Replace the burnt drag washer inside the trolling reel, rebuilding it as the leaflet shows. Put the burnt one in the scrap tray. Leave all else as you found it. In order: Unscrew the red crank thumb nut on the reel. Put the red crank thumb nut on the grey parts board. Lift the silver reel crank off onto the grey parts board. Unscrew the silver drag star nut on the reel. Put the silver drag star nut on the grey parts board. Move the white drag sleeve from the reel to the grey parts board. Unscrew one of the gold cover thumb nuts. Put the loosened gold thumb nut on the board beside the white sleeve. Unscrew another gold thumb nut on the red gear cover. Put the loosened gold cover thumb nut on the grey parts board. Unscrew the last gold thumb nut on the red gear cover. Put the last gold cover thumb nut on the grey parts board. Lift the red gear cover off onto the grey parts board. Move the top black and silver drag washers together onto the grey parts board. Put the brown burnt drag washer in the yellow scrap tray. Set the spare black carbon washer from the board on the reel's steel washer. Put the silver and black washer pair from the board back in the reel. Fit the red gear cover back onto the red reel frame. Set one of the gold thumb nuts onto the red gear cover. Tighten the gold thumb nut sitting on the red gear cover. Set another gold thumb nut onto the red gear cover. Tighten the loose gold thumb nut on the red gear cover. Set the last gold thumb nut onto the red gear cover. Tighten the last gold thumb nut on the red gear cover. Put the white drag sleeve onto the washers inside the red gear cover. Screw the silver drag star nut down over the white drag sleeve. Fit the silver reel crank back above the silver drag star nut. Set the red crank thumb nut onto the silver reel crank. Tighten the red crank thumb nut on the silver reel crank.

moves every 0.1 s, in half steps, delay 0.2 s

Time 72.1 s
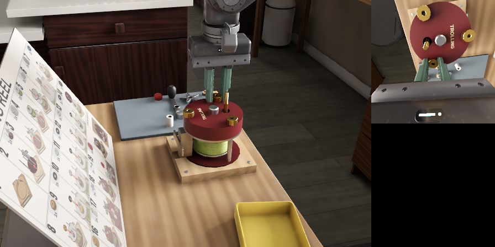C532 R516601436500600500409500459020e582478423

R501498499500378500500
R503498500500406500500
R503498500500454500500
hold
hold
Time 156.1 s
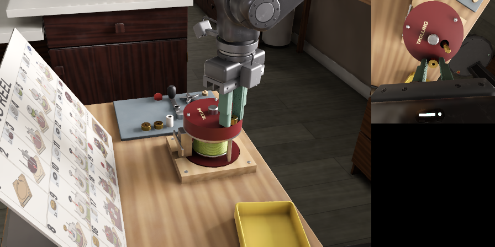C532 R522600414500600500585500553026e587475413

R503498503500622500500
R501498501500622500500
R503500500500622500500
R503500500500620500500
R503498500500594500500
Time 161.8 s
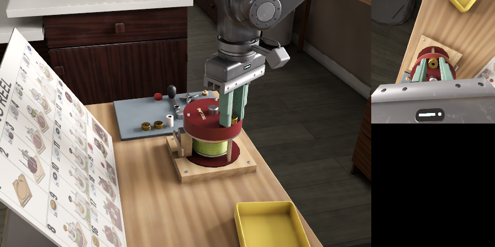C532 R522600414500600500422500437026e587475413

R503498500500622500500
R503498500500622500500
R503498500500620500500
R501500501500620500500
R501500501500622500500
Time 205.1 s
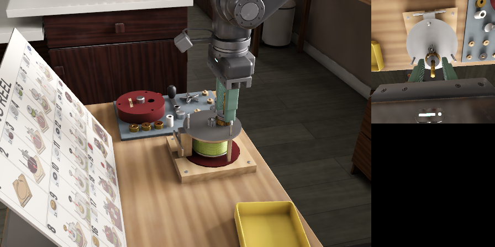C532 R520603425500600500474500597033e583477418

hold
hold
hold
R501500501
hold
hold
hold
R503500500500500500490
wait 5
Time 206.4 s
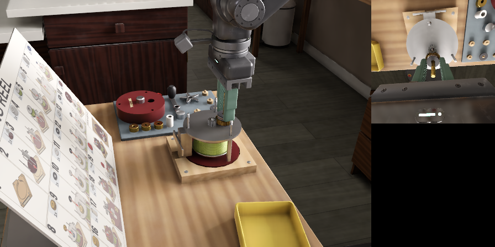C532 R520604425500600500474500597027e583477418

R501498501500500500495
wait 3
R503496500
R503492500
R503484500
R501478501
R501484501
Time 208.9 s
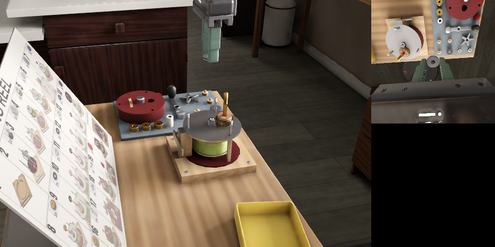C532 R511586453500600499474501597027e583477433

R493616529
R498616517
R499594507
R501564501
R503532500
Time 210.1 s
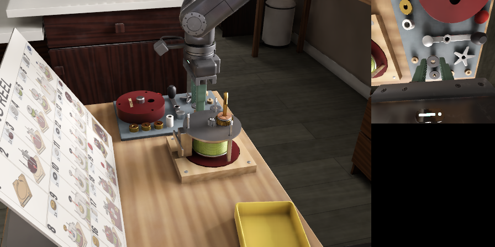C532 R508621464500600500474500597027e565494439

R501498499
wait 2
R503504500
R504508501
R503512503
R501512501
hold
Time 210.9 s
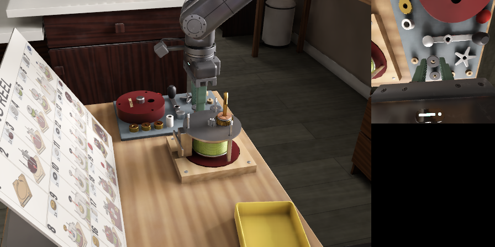C532 R508623464500600500474500597027e564494439

hold
hold
R501498499501500501510
R501498499501500501506
hold
hold
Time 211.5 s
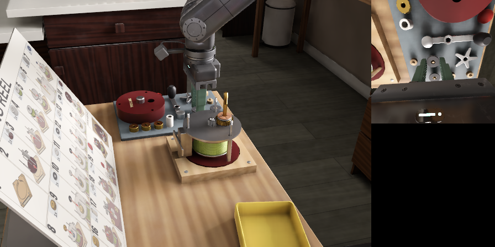C532 R508624464500600500474500597027e564495439

R501494501
R501482501
R501454499
R503414494
R506386487
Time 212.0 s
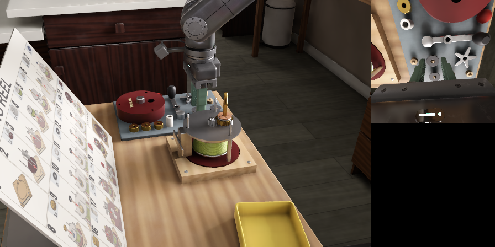C532 R508622464499600500474499597033e566492439

R509376475
R515384454
R523400429
R530430403
R535464386
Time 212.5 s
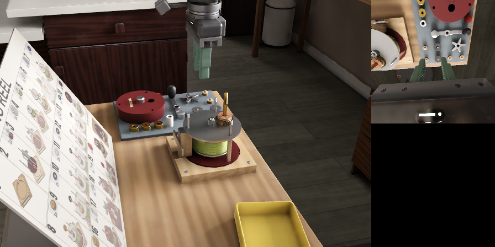C532 R510592457499600501474499597033e583477432

R538496380
R536520385
R528542415
R515562460
R504558493
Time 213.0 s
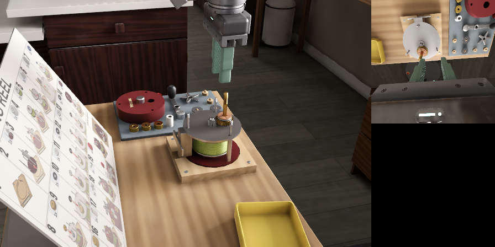C532 R519589427499600501474499597033e591472419

R500530503
hold
hold
hold
hold
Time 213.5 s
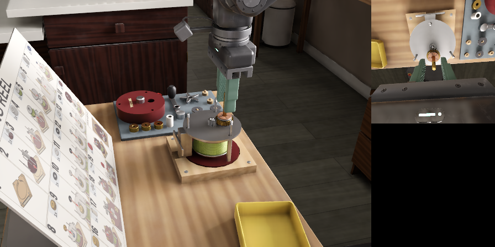C532 R520598425500600501474499597033e587475418

hold
R503498503
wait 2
R501498501
hold
R501502501
R501516501
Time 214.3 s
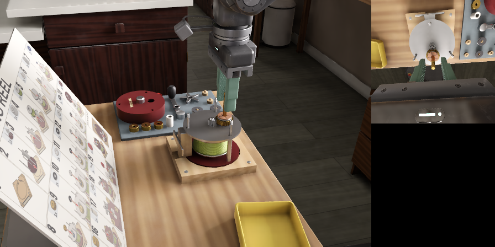C532 R520598425499600500474499597033e587475418

R500532500
R501530499
R503516500
R504504501
R501502501
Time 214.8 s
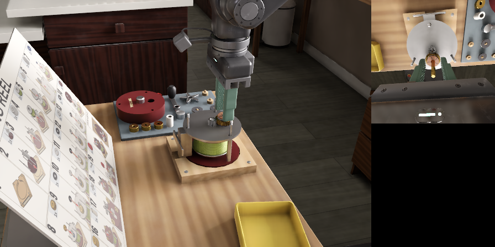C532 R520603425500600500474499597033e583477418

R501502501
hold
hold
hold
R503498500500502500491
hold
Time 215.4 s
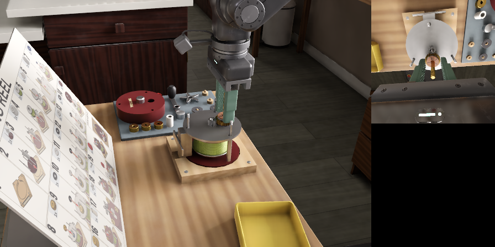C532 R520604425499600500474499597033e583477418

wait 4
R501498501500500500496
hold
hold
hold
R500496500
R500492500
R503484500
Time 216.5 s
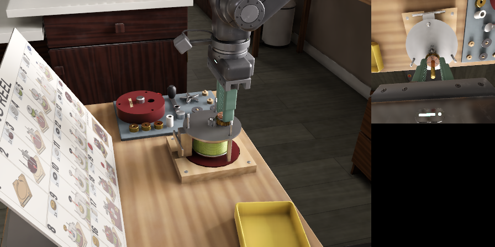C532 R520604425500600501475499597027e583477418

R503480500
R503486500
R501494501
hold
hold
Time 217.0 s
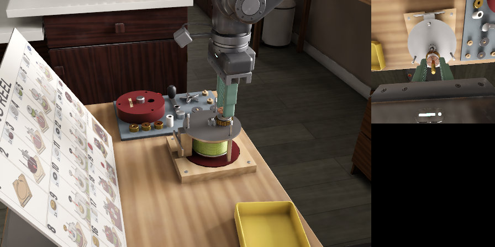C532 R520601425500600501475499597027e585476418

R503472500
R503444500
R503428500
R503428494
R511442461499502499500
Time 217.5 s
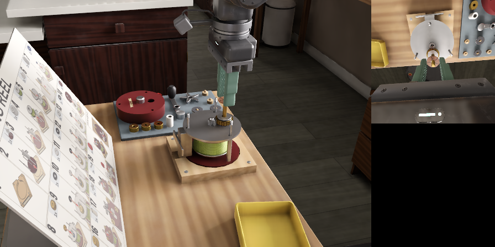C532 R520593425499600501475499597027e588474419

R521460422500506500500
R530478395500508500500
R532490384500508500500
R532498381499508499500
R532506381497508500500
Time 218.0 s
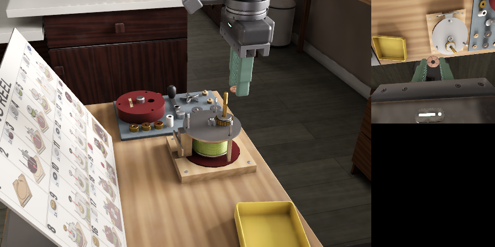C532 R525582404500600501480499598027e600468412

R531522385497508500500
R531540391500508500500
R525566407500508500500
R522588425497510500500
R514606451497510500500
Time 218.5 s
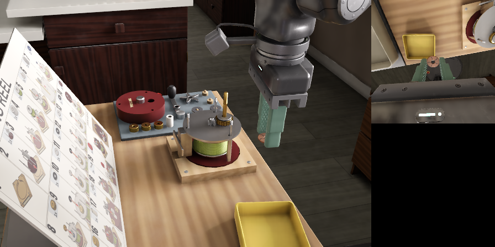C532 R533590375500600501487499599027e600472398

R508610470499508501500
R505592486499506501500
R504564496
R504532501500502500500
hold
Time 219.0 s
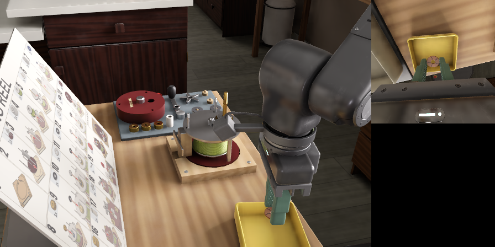C532 R535614366500600500494500600027e590482386

R501498501
hold
R500500503
R502506504
R503514505
R502522504
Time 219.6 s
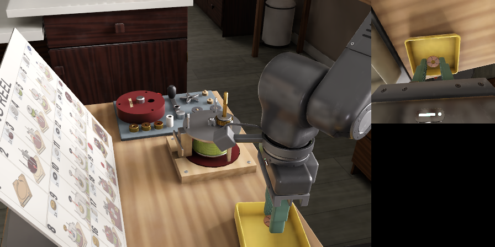C532 R535617367500600501494499600027e587484385

R501528501
R501532501
R503530503
R501520501
R501512501
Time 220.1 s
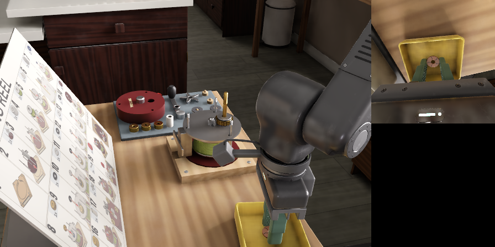C532 R535625367500600501494499600027e584489382

hold
hold
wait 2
R501498501499500501510
R501498501499500501506
hold
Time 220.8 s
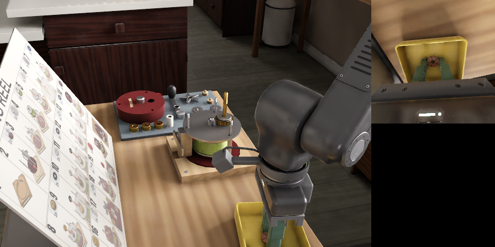C532 R535627367499600500494500600027e583490381

hold
hold
hold
R501482501
R501452501
R502422507
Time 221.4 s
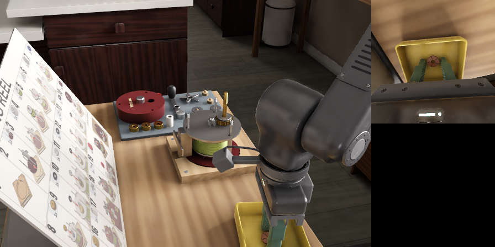C532 R535626367499600500494500600033e583489382

R501400517500498500500
R498392536500494500500
R492398560500494500500
R487416583501494499500
R486436600
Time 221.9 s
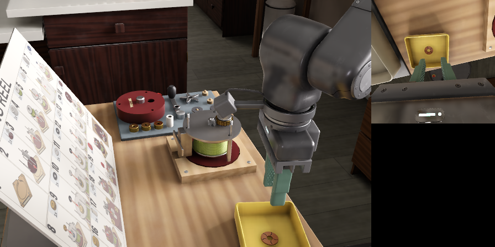C532 R534601374499600500491500600033e595475395

R485454610500496500500
R484468617500494500500
R484478620500494500500
R482486621500494500500
R482492621
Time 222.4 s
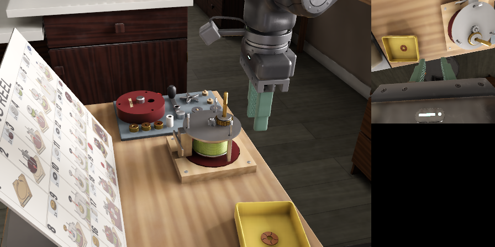C532 R530590400500600500487500599033e599470408

R482498621503496500500
R482502621503494500500
R482506621501494501500
R482516618501494501500
R485530616
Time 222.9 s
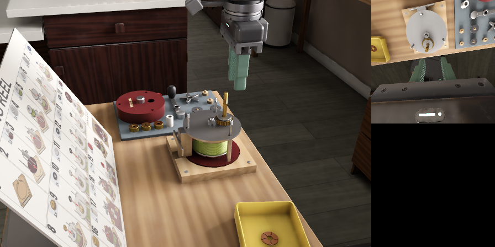C532 R524589436500600499482501598033e594470424

R484548607500496500500
R487566596500494500500
R489584579503494500500
R493600556503494500500
R497596533501496501500
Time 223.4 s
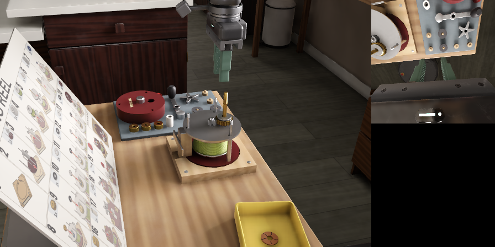C532 R519604463500600499477501597033e580480437

R499576516
R502546504501498501500
R501518499
hold
R501498499
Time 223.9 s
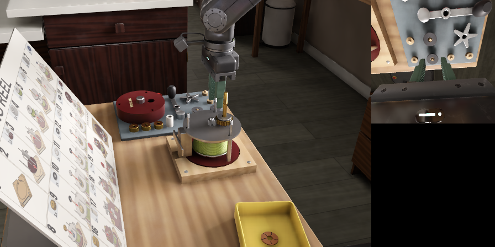C532 R519621468500600500474500597033e570489441

hold
hold
hold
R501498499
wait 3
R501506499
R503514500
R503516500
R503512500
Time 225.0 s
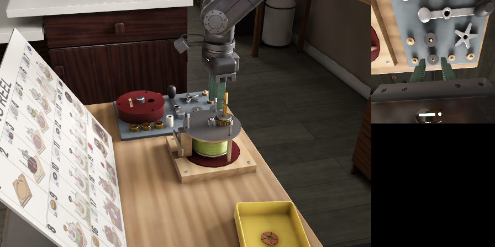C532 R519622467500600500474500597033e569490441

R501506499
hold
hold
hold
R503500500500500500491
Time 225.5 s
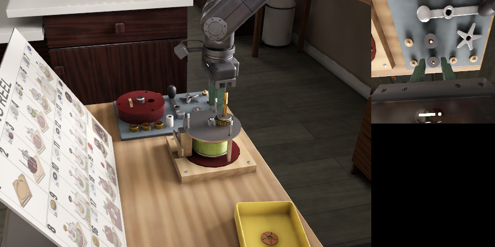C532 R519624467500600500474500597033e568491441

hold
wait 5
R500498500500500500496
hold
hold
R503498500
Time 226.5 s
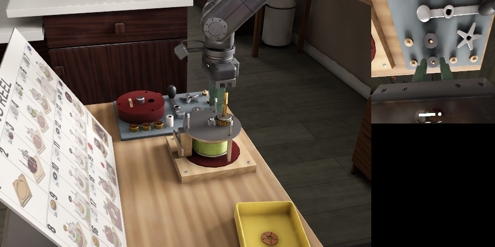C532 R519624467500600500474500597027e568491441

hold
hold
R503498500
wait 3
R503486500
R501470499
R503436497
R501406493
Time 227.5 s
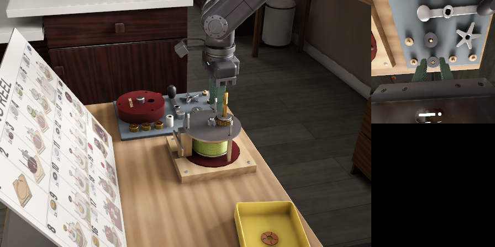C532 R519621467500600500474500597027e569489441

R502388483
R501386472
R502392450
R503408430
R503438406
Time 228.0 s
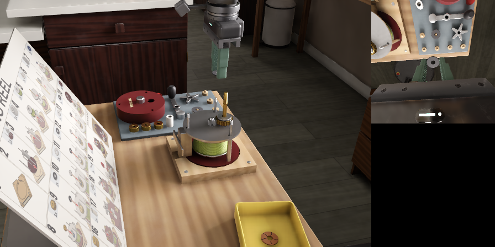C532 R519597463500600500474499597027e582478437

R504468388
R503492379
R504506385
R504516415
R503522446
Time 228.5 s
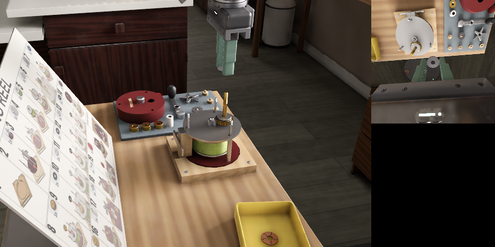C532 R520586432500600501474499597027e593471422

R503516476
hold
R501500501499500501500
hold
hold
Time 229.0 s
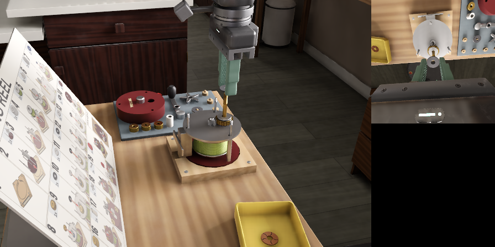C532 R520589425500600500474500597027e592472419

R503502503
R503508503
R504510501
R503508500
hold
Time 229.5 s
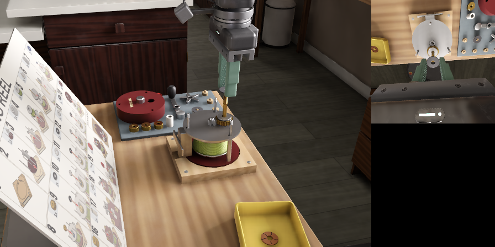C532 R520591425500600500474500597027e591472419

hold
hold
R503522500
R503544500
R501554501
R503550503
